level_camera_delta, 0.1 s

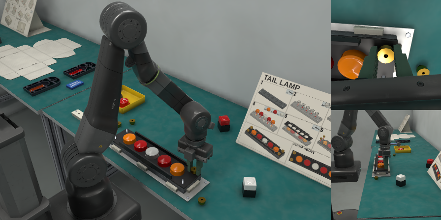R 83 844 888, 0 100 0, 82 0 -57, 23. Base. Camera 902, -1 55 83, 100 2 0

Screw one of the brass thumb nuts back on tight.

R500501499500556500477 B500500500
